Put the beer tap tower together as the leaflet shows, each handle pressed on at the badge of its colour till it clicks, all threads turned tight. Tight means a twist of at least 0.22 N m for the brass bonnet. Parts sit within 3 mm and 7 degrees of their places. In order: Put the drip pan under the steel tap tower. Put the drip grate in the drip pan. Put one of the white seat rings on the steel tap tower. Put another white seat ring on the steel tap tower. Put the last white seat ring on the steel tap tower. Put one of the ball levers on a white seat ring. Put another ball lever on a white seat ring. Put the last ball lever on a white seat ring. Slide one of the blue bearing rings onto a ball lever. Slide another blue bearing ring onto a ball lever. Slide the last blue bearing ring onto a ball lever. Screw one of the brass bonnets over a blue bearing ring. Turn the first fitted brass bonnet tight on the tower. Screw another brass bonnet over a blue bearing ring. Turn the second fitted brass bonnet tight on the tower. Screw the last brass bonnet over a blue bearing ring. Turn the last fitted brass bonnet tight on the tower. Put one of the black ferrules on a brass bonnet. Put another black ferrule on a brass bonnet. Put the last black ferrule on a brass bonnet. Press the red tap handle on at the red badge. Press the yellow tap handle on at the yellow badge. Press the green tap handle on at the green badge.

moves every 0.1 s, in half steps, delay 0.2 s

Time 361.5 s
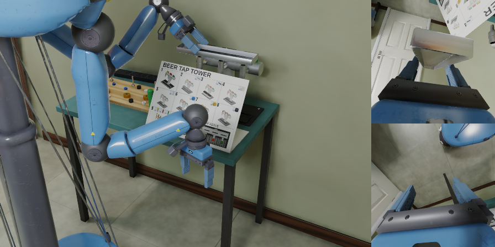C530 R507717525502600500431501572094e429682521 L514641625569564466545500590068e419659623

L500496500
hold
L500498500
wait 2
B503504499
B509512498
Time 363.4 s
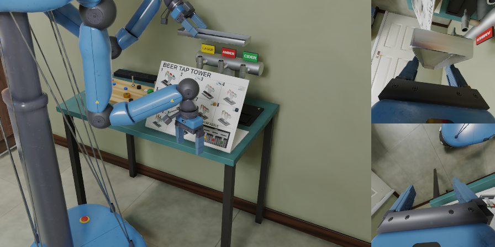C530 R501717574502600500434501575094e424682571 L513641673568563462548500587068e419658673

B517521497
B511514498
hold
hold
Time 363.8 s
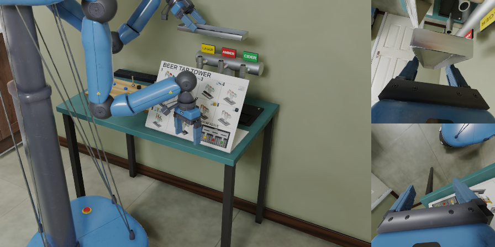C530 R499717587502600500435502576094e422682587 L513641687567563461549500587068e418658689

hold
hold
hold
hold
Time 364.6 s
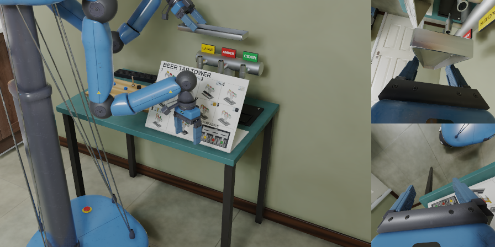C530 R499717588502600500435501576094e422682589 L513641687567563461550500587068e418658690

R500548500e498542501 L499544498e497544499
R501552502e496542500 L499552503e495546498
R499546503e497540499 L499546503e497542499
R498538501e500540500 L498536501e500540500
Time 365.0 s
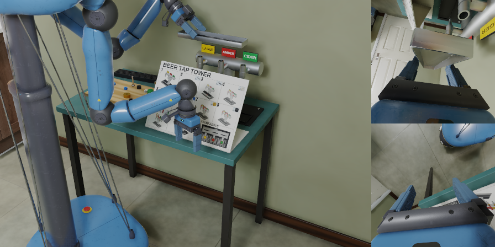C530 R500726587502600500435501576094e422689588 L513649686567563462550500587068e418665690

R499536498e500540500 L499534498e503538501
R499538498e500540500 L499536498e503538501
R499538498e500540500 L499536498e500540500
R500536500e500540500 L498534501e503538501
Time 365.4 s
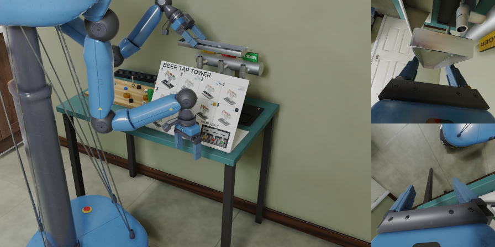C530 R499734587502600500435501576094e422698588 L513658686567563462550500587068e418674690

R500526500e504540500 L498524501e506534504
hold
hold
hold
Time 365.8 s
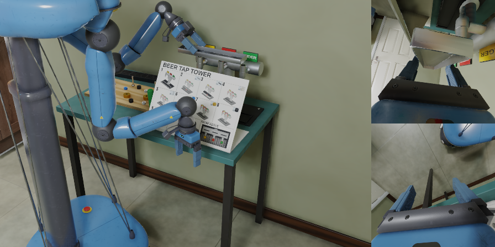C530 R499742587502600500435501576094e422707588 L513666686567563462550500587068e418683690

hold
hold
L484508503499502498500
L468516507500504500500
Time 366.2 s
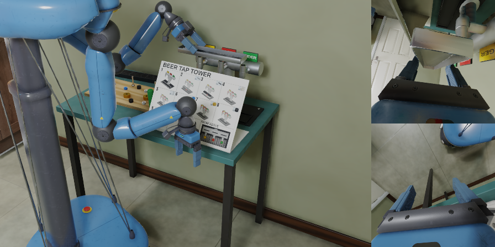C530 R499742587502600500435501576094e422707588 L513665686567563462550500587068e419683690

R498500501 L449526514500506500500
L438536519499508498500
L437546526499508498500
L442556531
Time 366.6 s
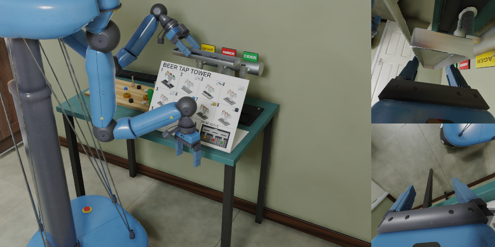C530 R499742587502600500435501576094e422707588 L505670689566564459553500585068e414686691

L457570530
L470582526
L484590521
L494592516
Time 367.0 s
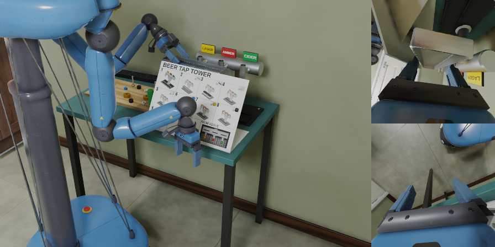C530 R499742587502600500435501576094e422707588 L494684695565563458555500583068e401695691

L512586510499502498500
L529578504
L548566494
L564556489500502500500
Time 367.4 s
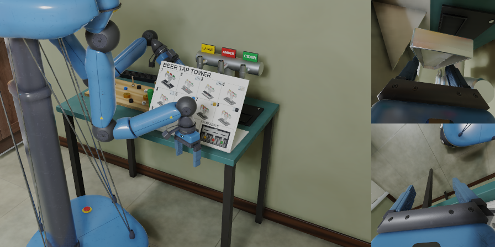C530 R499742587502600500435501576094e422707588 L495704698564563457556500583068e393699689

L570554488500500500500
L571560490499496498500
L565564493499492498500
L557562494499490498500
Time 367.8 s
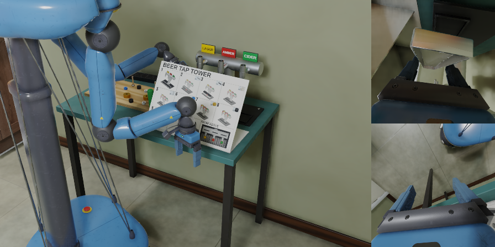C530 R499742587502600500435501576094e422707588 L508718696564564457556500583068e399697689

L547552495501492497500
L535540494500494500500
L521526498500496500500
L513514498
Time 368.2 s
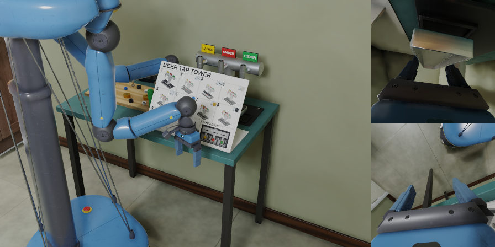C530 R499742587502600500435501576094e422707588 L520732695567563461551500586068e406693689

L506508499499498498500
L502502499
hold
hold
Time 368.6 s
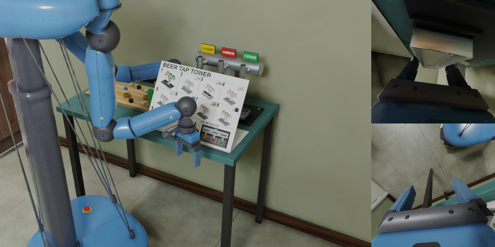C530 R499742587502600500435501576094e422707588 L523736695567564462549500587068e409691689

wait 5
L500496500
hold
hold
L497496499
hold
L500498500
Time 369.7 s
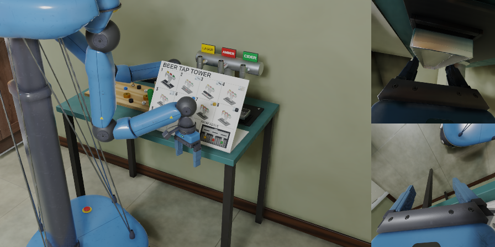C530 R499742587502600500435501576094e422707588 L523736695567564462549500587068e409691689

L501502502500500500500
L502504504501502502500
L503504501
L504502498
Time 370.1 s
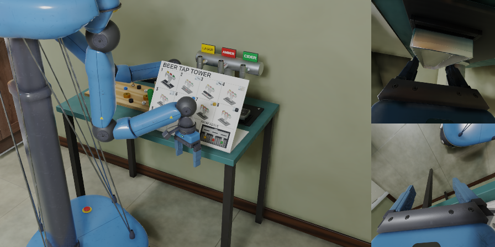C530 R499742587502600500435501576094e422707588 L523736695566565462549500587068e409691689

L505500496
L507498496
L504500498
L499504498
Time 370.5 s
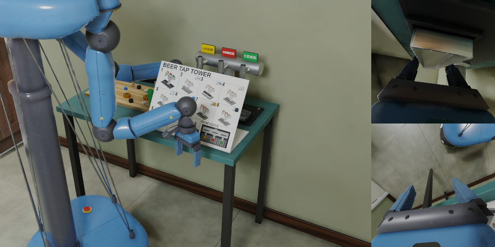C530 R499742587502600500435501576094e422707588 L524737695566565462550500587068e410690689

L498504501498500496500
L496504502
L496502502
hold
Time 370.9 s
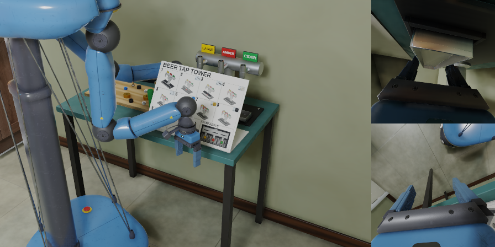C530 R499742587502600500435501576094e422707588 L524738695566564462550500587068e411689689

hold
hold
hold
L500500500500500500518
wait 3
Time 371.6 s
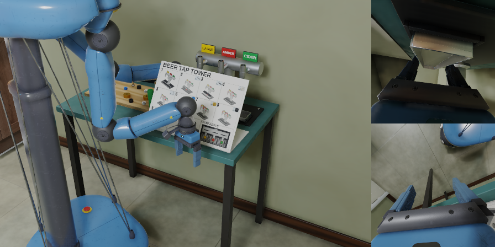C530 R499742587502600500435501576094e422707588 L524739695567564461550500587068e411689689

hold
hold
hold
hold
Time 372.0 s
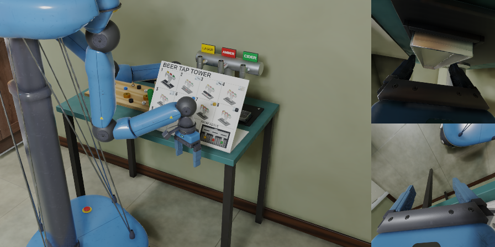C530 R499742587502600500435501576094e422707588 L524739695567564462550500587086e411689689

hold
L494484501500498500500
L489466505
L482456509500498500500
L477452511500496500495
L466444517500494500500
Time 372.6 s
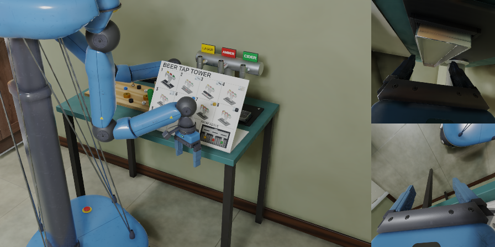C530 R499742587502600500435501576094e422707588 L522734696567564462549500587086e409691689

L456434524500492500500
L443424530500490500500
L431420536500490500500
L424426549500490500500
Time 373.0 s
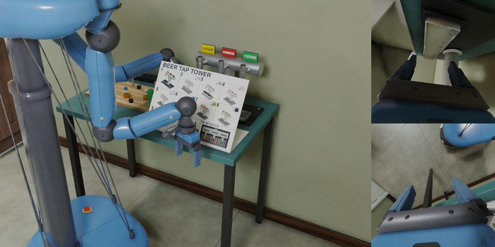C530 R499742587502600500435501576094e422707588 L514721700569564466544500590081e402695688

L420440559500492500500
L416458570499494498500
L416476579
L417494585499500498500
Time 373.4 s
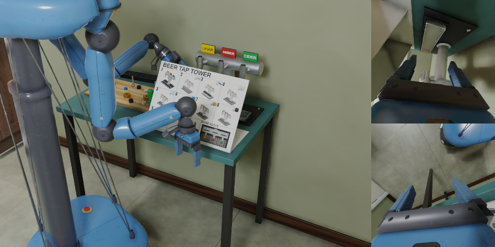C530 R499742587502600500435501576094e422707588 L497706711572564472537499593081e393699689

L419506589
L421512588499500498500
L422514587
L424516586499502498500
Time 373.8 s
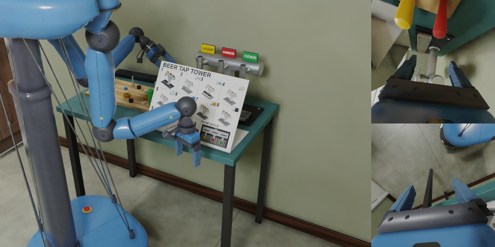C530 R499742587502600500435501576094e422707588 L479705730573563472536499593081e385701694

L428516584
L426516585
L423518584500498500500
L423522584
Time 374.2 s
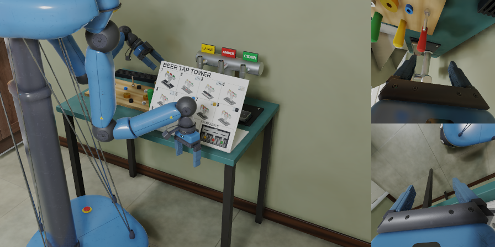C530 R499742587502600500435501576094e422707588 L462708748573561471537500593081e380700701

L421524585500500500500
L421526583500502500500
L421528583
L422532582501502502500
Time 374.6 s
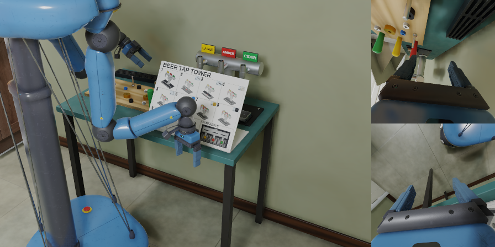C530 R499742587502600500435501576094e422707588 L445713767574561471537500593081e375697710

L425532579501504502500
L433530568
L444528559501502502500
L456526546
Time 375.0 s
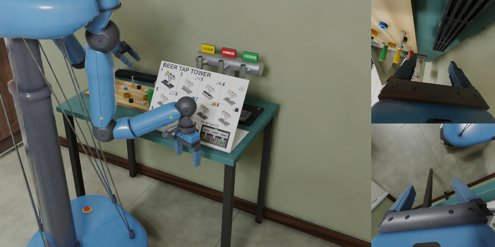C530 R499742587502600500435501576094e422707588 L428720785573561469540500592081e370690723

L467522534
L479520521
L488516512
L494510505
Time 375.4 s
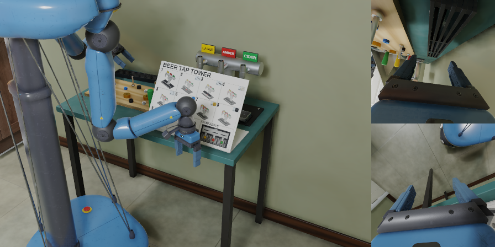C530 R499742587502600500435501576094e422707588 L419726794573561468540500592081e367682733

L498504501500500500500
hold
hold
L500500500
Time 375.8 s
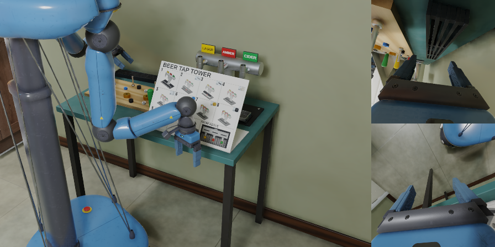C530 R499742587502600500435501576094e422707588 L418728795572561468540500592081e367680735

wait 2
L499512503
L498524505
L495534504
L495536504
L496534502
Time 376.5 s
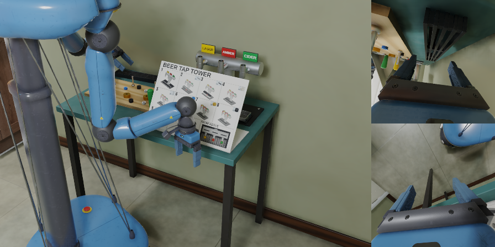C530 R499742587502600500435501576094e422707588 L418731796572561468540500592081e367679736

L498528501501500502460
L500518500501500502460
L501504502500500500460
hold
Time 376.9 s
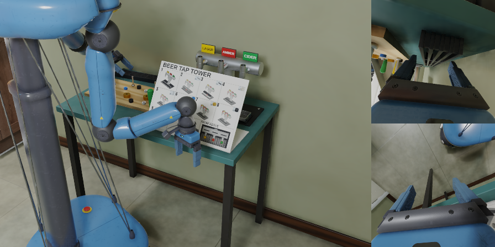C530 R499742587502600500435501576094e422707588 L417738796572561468540500592081e367675740

L499498498500500500460
L499500498500500500460
L500500500500500500490
L500500500500500500490
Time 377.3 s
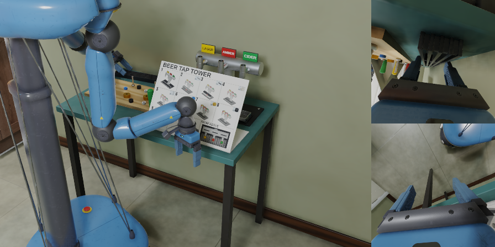C530 R499742587502600500435501576094e422707588 L417739796572561468540500592058e367674741

L500500500500500500490
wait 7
L501502502
hold
hold
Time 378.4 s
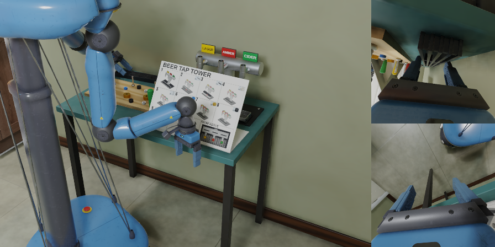C530 R499742587502600500435501576094e422707588 L417739796572561468540500591057e367674741

hold
L506486495
L512472488
L520462477500502500500
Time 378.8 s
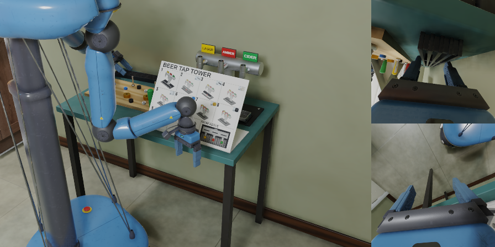C530 R499742587502600500435501576094e422707588 L417739796572561468540500591057e367673741

L527454464
L539450452499504498500
L548448443
L554448438499504498500
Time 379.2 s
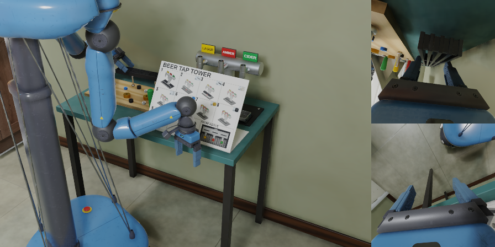C530 R499742587502600500435501576094e422707588 L421731792571562468541500591057e368683732

L557450434499506498500
L559450433499506498500
L559452433499506498500
L560454431499506498500
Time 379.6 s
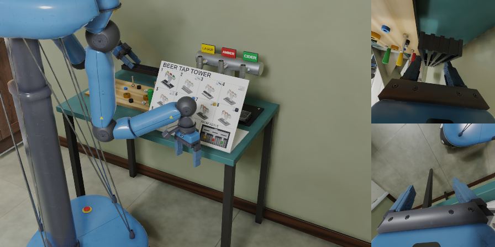C530 R499742587502600500435501576094e422707588 L433720778570562465544500590057e372691721

L560458431499506498500
L561468430499510498500
L564476426499512498500
L565484424499514498500
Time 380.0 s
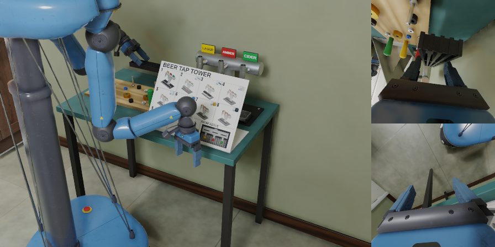C530 R499742587502600500435501576094e422707588 L446711763569562463547500588057e377695713

L564490422499516498500
L565496424499516498500
L567498427499512498500
L568498429
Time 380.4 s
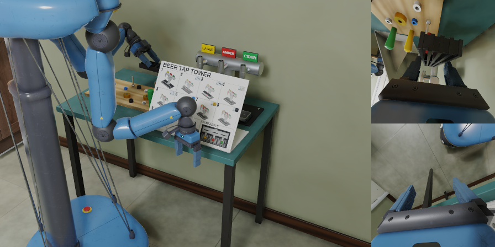C530 R499742587502600500435501576094e422707588 L460707746565562456557500583057e382696708

L571498432
L574498433
L575500434499496498500
L576500436499494498500
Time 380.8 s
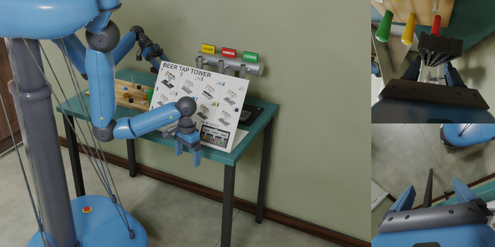C530 R499742587502600500435501576094e422707588 L473707733562562452561500579057e388697702

L575502439499494498500
L577508440499492498500
L576516441499492498500
L575526443499494498500
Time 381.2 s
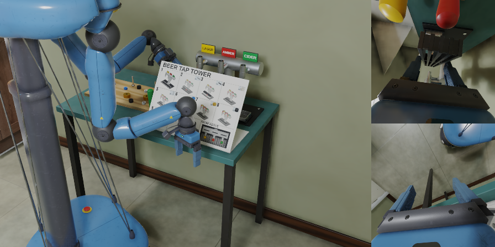C530 R499742587502600500435501576094e422707588 L492708716564562454558500581057e394696697

L572536447499494498500
L567550456499492498500
L558560465500494500500
L544558472500496500500
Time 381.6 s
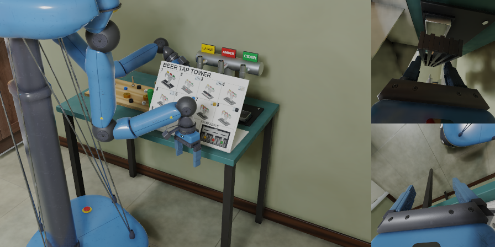C530 R499742587502600500435501576094e422707588 L509714704567561457554500584057e401695692

L533546482501496497500
L522534489
L511522495500498500500
L504510498
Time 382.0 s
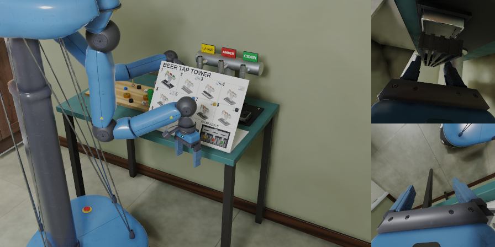C530 R499742587502600500435501576094e422707588 L520726697568561460551500586057e406693690

L502504499
L500500500499500498500
hold
hold
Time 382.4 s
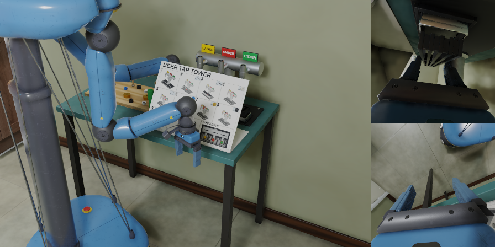C530 R499742587502600500435501576094e422707588 L521729696568562461550500587057e407692689

hold
hold
L498504501500500500500
L499508503
L499506503501500502500
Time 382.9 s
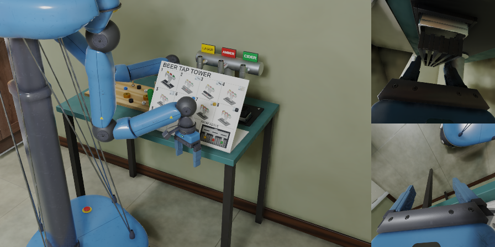C530 R499742587502600500435501576094e422707588 L521729696569561460550500587057e407692689

L502502499
L505502496
L506502495
L505502496499500498500
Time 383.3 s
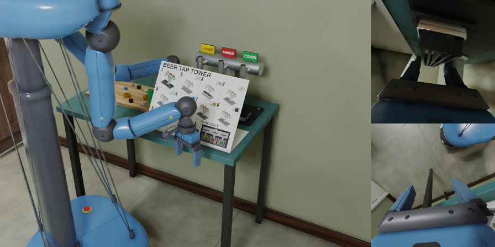C530 R499742587502600500435501576094e422707588 L521731696568562461550500587057e407692689

L501506497
L496514500499500498500
L495520503
L496514502499500498500
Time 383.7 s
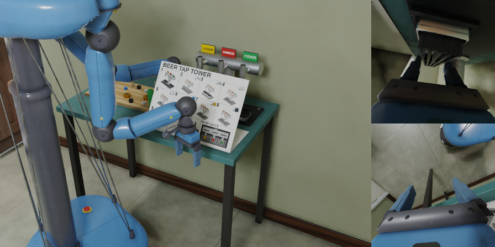C530 R499742587502600500435501576094e422707588 L522732696568562461550500587057e408691689

hold
hold
L500500500500500500528
hold
hold
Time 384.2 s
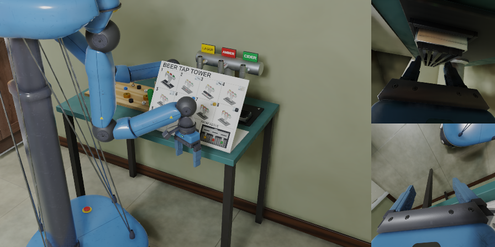C530 R499742587502600500435501576094e422707588 L522735696568562461550500587057e408691689

hold
hold
hold
hold
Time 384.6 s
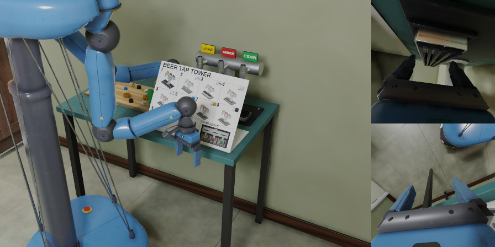C530 R499742587502600500435501576094e422707588 L522735696568562461550500587085e408691689

hold
L498482501499498498500
L495466504498492496460
L490468512497484495460
L486472516496476493460
L479466521500468500500
